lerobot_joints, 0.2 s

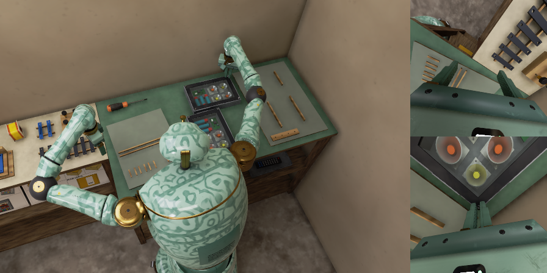R joints 110 50 -71 49 125 -131 89, 646 -508 855, -1 0 -100, 70 71 -1, 8. L joints 122 51 -79 108 153 -134 32, 524 241 916, 0 0 -100, 98 21 0, 90. Torso joints 121. Base. Camera -295 251 2138, 44 -30 -85, -50 -86 5
{"right_j1.pos": 110.2, "right_j2.pos": 50.3, "right_j3.pos": -70.7, "right_j4.pos": 48.7, "right_j5.pos": 124.7, "right_j6.pos": -131.1, "right_j7.pos": 89.1, "right_grip.pos": 8, "left_j1.pos": 121.5, "left_j2.pos": 50.8, "left_j3.pos": -79.3, "left_j4.pos": 108.5, "left_j5.pos": 152.6, "left_j6.pos": -134.2, "left_j7.pos": 32.0, "left_grip.pos": 82, "t1.pos": 120.7, "forward.pos": 0.0, "left.pos": 0.0, "turn_left.pos": 0.0}

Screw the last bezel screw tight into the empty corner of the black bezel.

{"right_j1.pos": 112.1, "right_j2.pos": 50.5, "right_j3.pos": -75.3, "right_j4.pos": 48.6, "right_j5.pos": 125.9, "right_j6.pos": -128.7, "right_j7.pos": 116.3, "right_grip.pos": 7, "left_j1.pos": 121.5, "left_j2.pos": 50.8, "left_j3.pos": -79.3, "left_j4.pos": 108.5, "left_j5.pos": 152.6, "left_j6.pos": -134.2, "left_j7.pos": 32.0, "left_grip.pos": 82, "t1.pos": 120.6, "forward.pos": 0.0, "left.pos": 0.1, "turn_left.pos": 0.0}
